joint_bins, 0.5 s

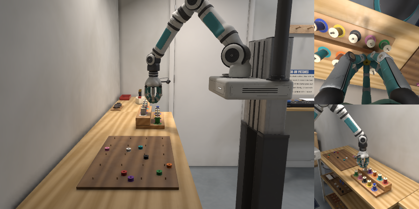R joints 35 32 111 0 37 -88, 465 -287 153, 0 0 -100, 61 79 0, 15, tips 0 -15 146, 15 -5 147, 9 13 147, -10 13 146, -15 -5 147. Torso joints 808. Base. Camera 455 1190 396, -1 -98 -18, -100 1 1

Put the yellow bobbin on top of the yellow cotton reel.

165 149 90 128 145 91 1 128 128 128 128 128 128 128 128 128 128 128 128 128 128 128 128 128 128 128
